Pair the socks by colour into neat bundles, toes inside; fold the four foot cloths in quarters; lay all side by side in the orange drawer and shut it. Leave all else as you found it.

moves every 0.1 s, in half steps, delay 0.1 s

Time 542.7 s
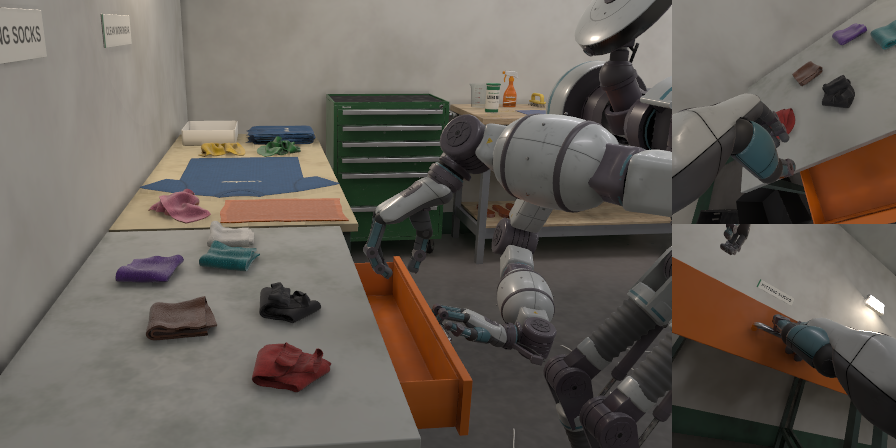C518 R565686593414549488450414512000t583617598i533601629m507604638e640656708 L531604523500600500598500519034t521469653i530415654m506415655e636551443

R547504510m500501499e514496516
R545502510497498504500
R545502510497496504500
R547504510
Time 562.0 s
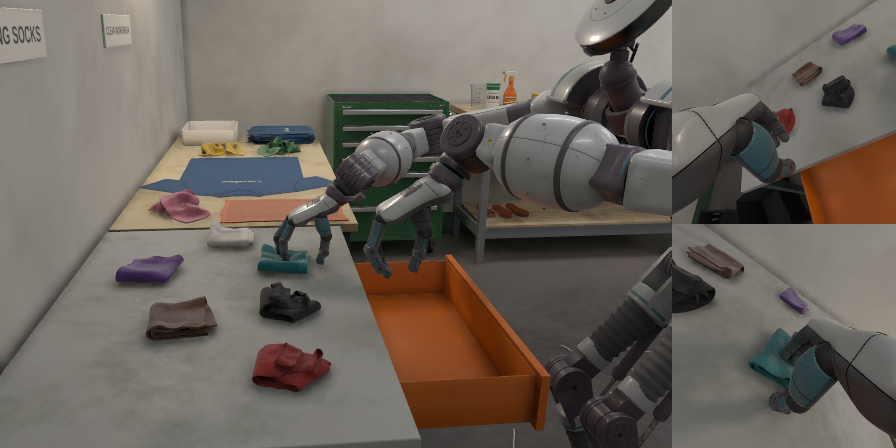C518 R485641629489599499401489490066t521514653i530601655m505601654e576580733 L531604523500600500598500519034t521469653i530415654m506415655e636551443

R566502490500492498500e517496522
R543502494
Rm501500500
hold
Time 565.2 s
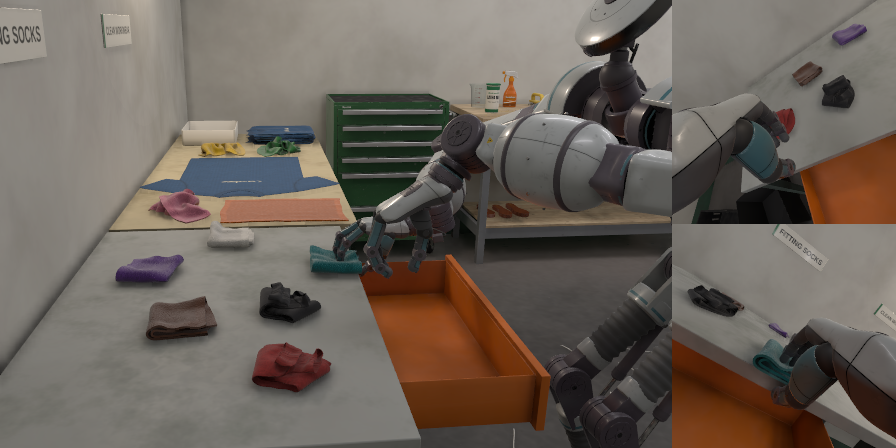C518 R513645630441580492421440491046t521525653i530591655m506592654e597595747 L531604523500600500598500519034t521469653i530415654m506415655e636551442

R510504499498500516500t500504500i500494500m500495500
R510504499498500518500t500504500m500495500
R510504501498500518500t500501500m500499500e510514499
R510504501498500518500t500506499i500494499m500498500e508514497
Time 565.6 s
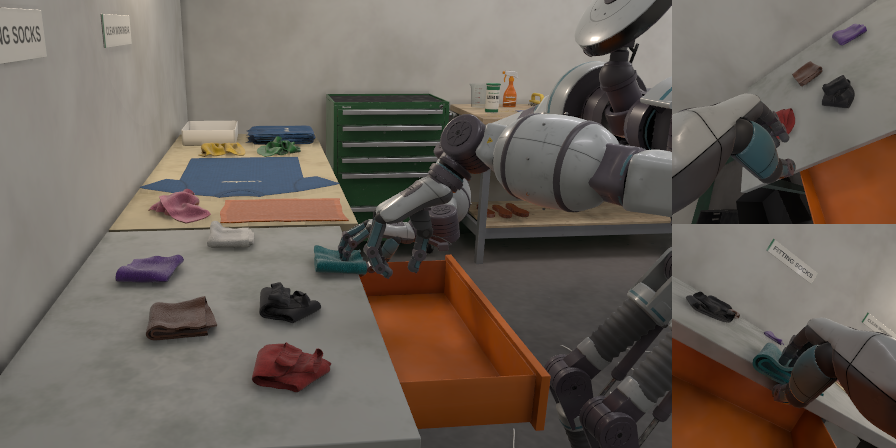C518 R515645630432572491428431491037t521530653i530586655m506587655e600599747 L531604523500600500598500519034t521469653i530415654m506415655e636551442

R510504501497500520500t501511498i500491498m500496499e508516497
R510504501498500518500t501511498i500491498m500495499
R508504501498500516500t501508498i500492498m500495499
R506504501498500512500t500505499
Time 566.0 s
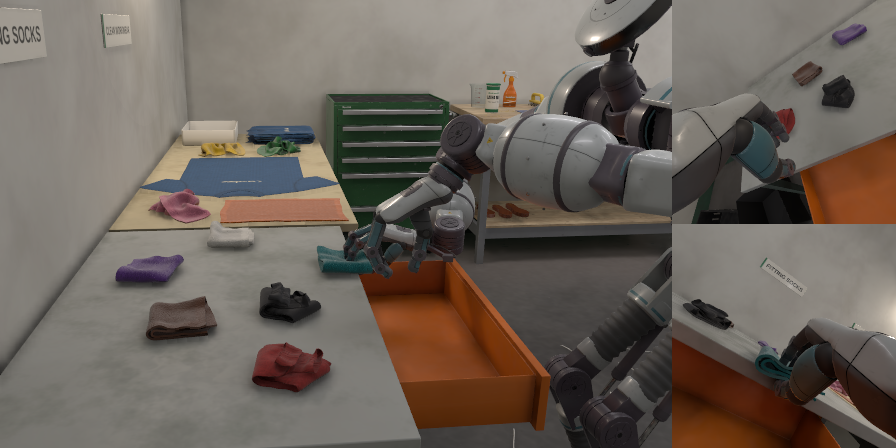C518 R517645630423563490438422493022t522540652i530579654m506584654e601602746 L531604523500600500598500519034t521469653i530415654m506415655e636551443

R506502501499500510500t500504499i500495499m500497499
R504500501499500508500
R504500501499500506500i499495499m500497499
R504498501t500503500m500498500
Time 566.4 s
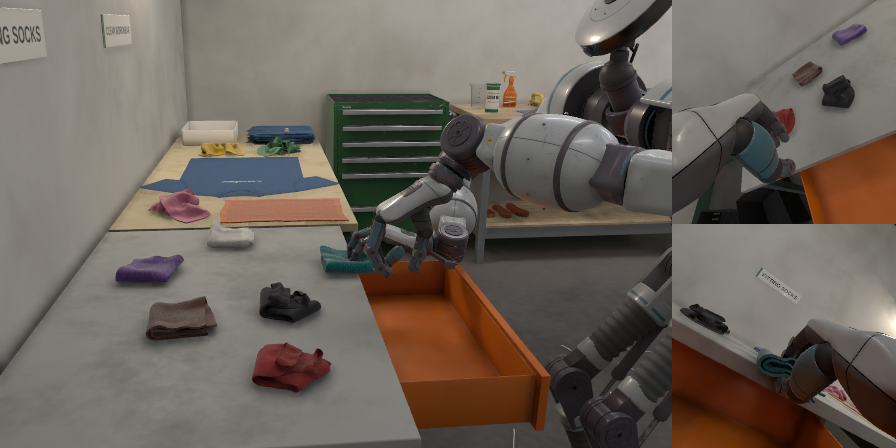C518 R518645630419557489443418493016t523543651i530577653m506581653e602603746 L531604523500600500598500519034t521469653i530415654m506415655e636551443

R504496501500500502500i500495499m500498500
R502494500500500502500m500498500
Rt500503499i500495499m500497500
R500498500t500504499i500495499
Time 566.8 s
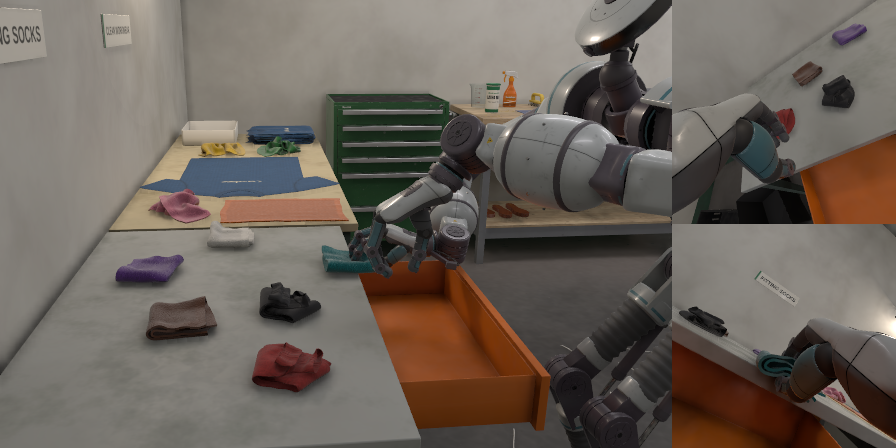C518 R518644630418556489445417494013t522544651i530575653m506579653e603603746 L531604523500600500598500519034t521469653i530415654m506415655e636551443

hold
Ri500495499m500498499
Rt500504499i500494499
Rm500497499
Rt500505499
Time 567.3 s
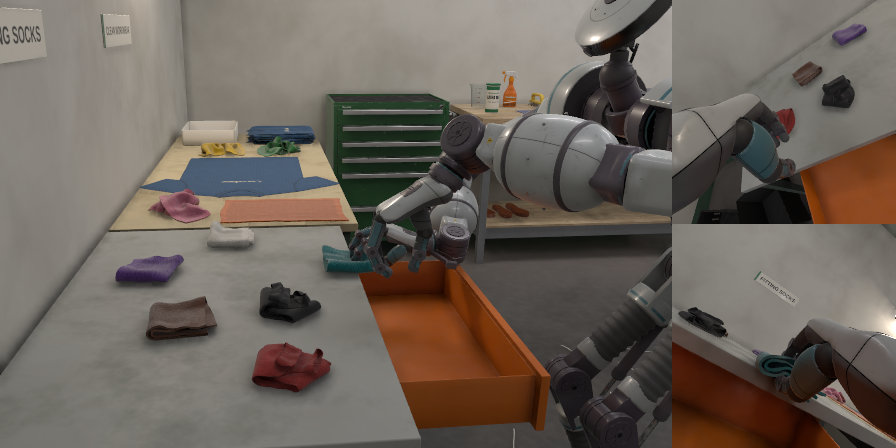C518 R518644630418556489445417494011t523544651i530574654m506578653e603603746 L531604523500600500598500519034t521469653i530415654m506415655e636551443

hold
Rm500498500
Ri499494498
Rt500506499
Rm500497499
Ri500493498
Rt500506498
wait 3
R500500500
hold
hold
R506492503
R512484502
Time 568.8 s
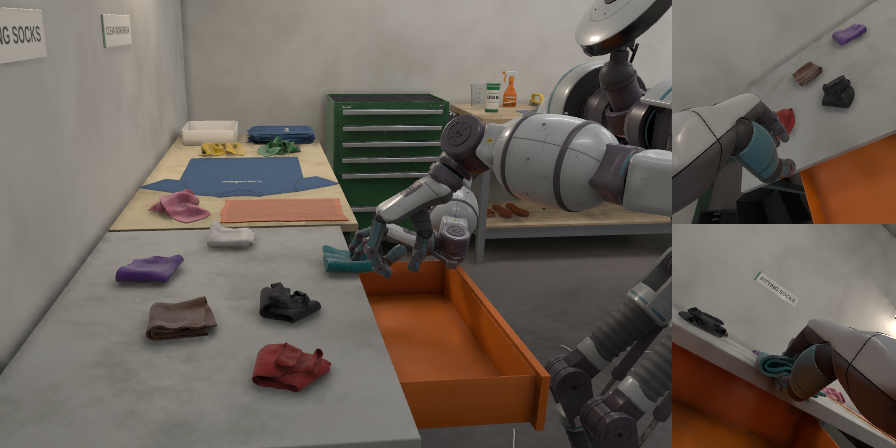C518 R518643630418556489445417494010t522545652i530574654m506576654e603603747 L531604523500600500598500519034t521469653i530415654m506415655e636551443

R516484502
R520486501
R527488495
R532490490e500502498
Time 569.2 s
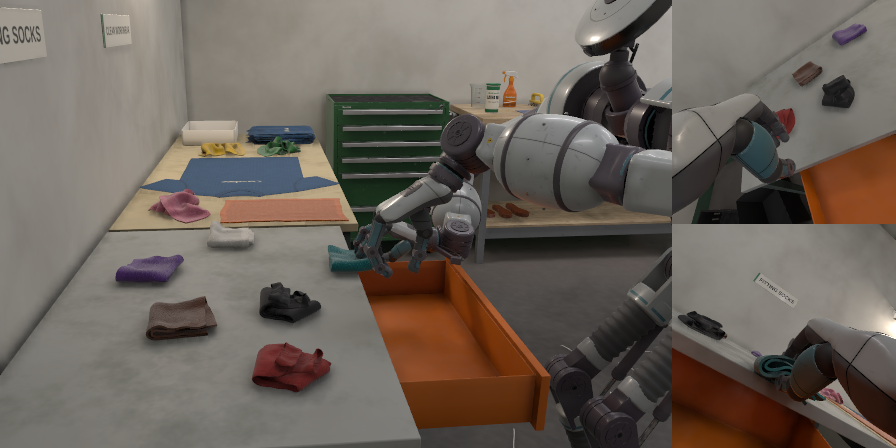C518 R522640631418556489444417494009t522545651i530574654m506576654e605603748 L531604523500600500598500519034t521469653i530415654m506415655e636551443

R539492483e497506494
R542492475500500498500
R544494470
R543496467503500496500
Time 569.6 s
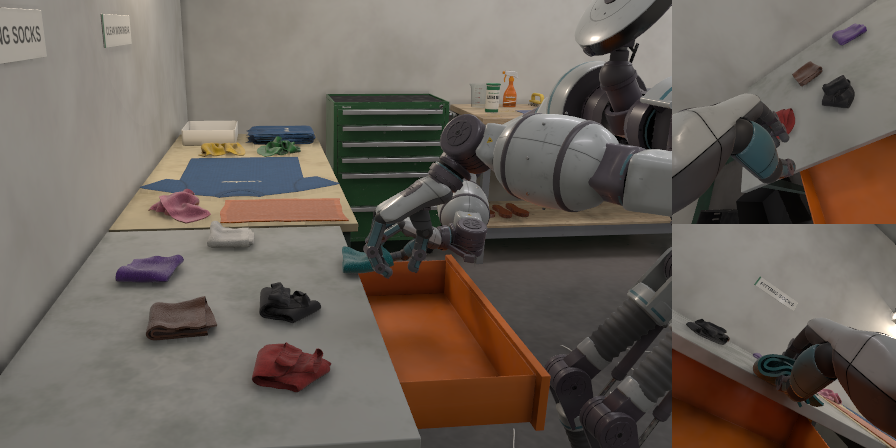C518 R531638627418557489444417494009t522545651i530574654m506576654e604605746 L531604523500600500598500519034t521469653i530415654m506415655e636551443

R539496465
R533496464500500498500e486524472
R525498463501500496500
R517500464501500496500
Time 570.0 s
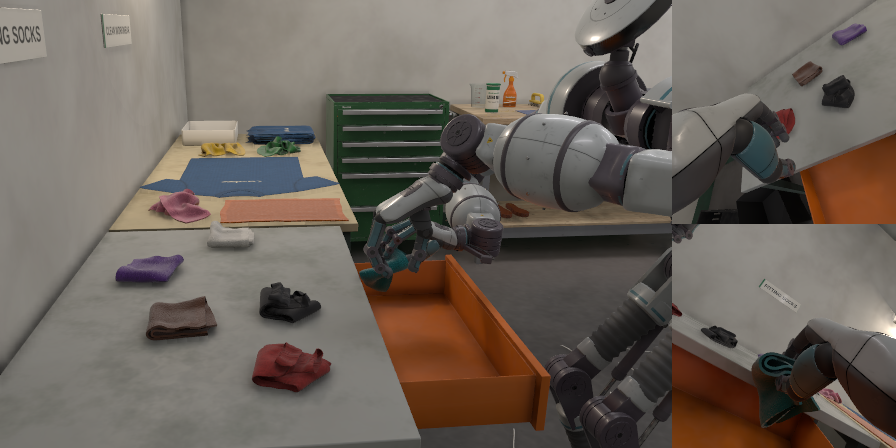C518 R539638619419558490442419493009t522545651i530574654m506576653e602611740 L531604523500600500598500519034t521469653i530415654m506415655e636551443

R515504462501500496500
R513508461501500496500
R513510459501500496500e483526461
R512512457501500494500e481526457
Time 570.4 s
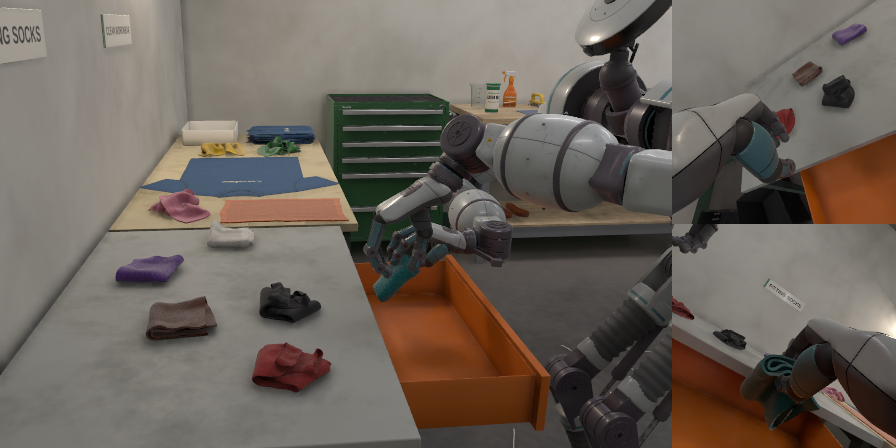C518 R542639611421561490439421493009t522545651i530573654m506576653e599617733 L531604523500600500598500519034t521469653i530415654m506415655e636551443

R512514455501500494500e484528455
R512518453501500494500e486532454
R510518451501500494500e486532452
R509520449501500492500e486532450
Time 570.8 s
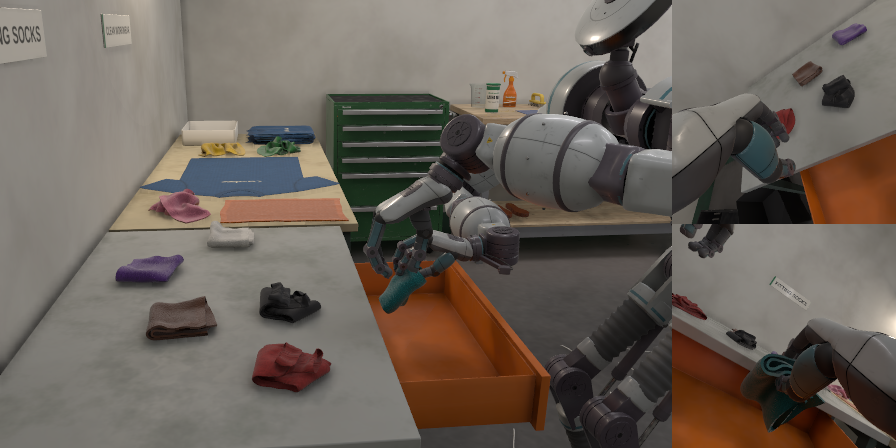C518 R545642601424564491436423492009t522545652i530573654m506576653e595624722 L531604523500600500598500519034t521469653i530415654m506415655e636551443

R509522447501500492500e487530448
R508524451501498494500e490526450
R504516468
R501504490500500498500
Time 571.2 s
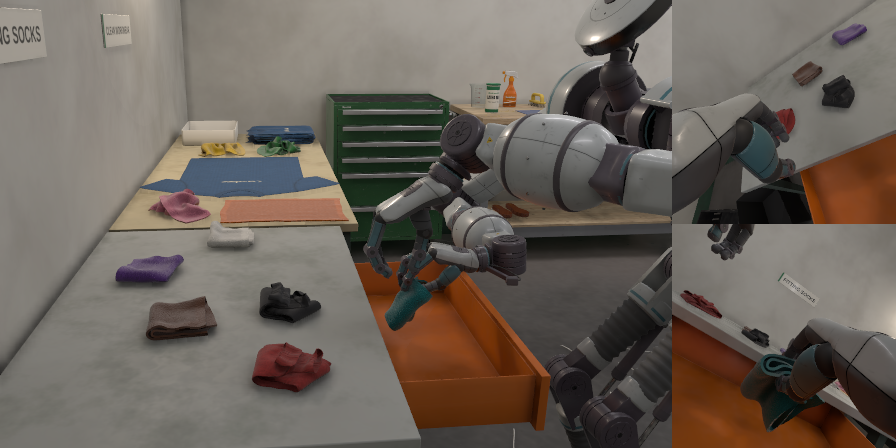C518 R547647590427568491433427492009t522545652i530573654m506575653e593629713 L531604523500600500598500519034t521469653i530415654m506415655e636551443

hold
hold
hold
hold
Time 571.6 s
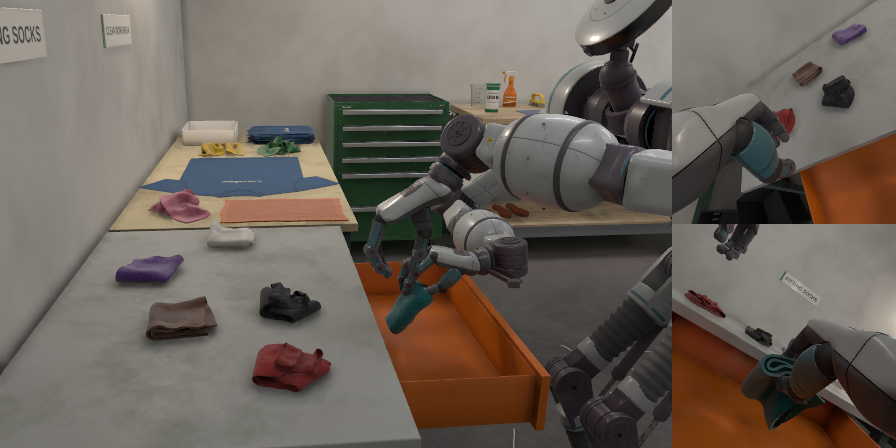C518 R547647590428568491432427492009t522545652i530573654m506575653e593629713 L531604523500600500598500519034t521469653i530415654m506415655e636551443

R500500500
hold
hold
hold
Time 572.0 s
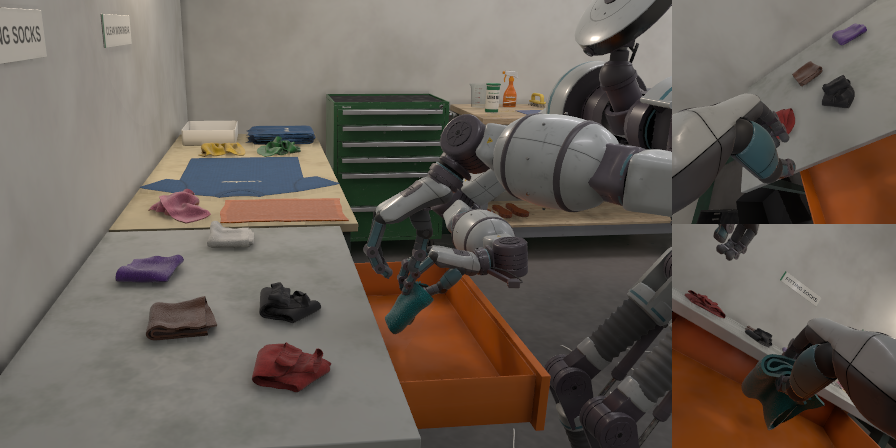C518 R547647590428568491432427492009t522545652i530573654m506575653e593629713 L531604523500600500598500519034t521469653i530415654m506415655e636551443

hold
hold
hold
hold
